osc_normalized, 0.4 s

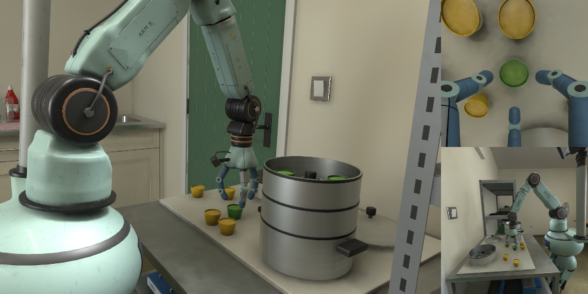R 418 75 70, 0 -1 -100, 42 91 -1, 67, tips 0 -41 147, 36 20 147, -36 21 147. Base. Camera -121 -662 394, 53 83 -19, 85 -53 3

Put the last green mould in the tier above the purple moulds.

[0.002, -0.006, -0.114, 0.000, 0.000, 0.000, 0.07, 0.000, 0.000, 0.000, 0.000, 0.000, 0.000, 0.000, 0.000, 0.000, 0.000, 0.000, 0.000]
